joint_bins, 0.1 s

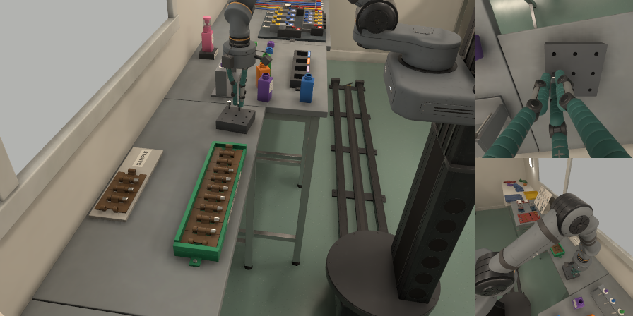R joints 14 -11 47 103 -9 35 -45, 591 -52 65, 0 0 -100, -57 82 0, 10. Torso joints 847. Base. Camera 380 1144 721, 14 -79 -59, -98 -18 0

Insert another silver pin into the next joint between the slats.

128 128 126 128 127 130 127 0 128 128 128 128
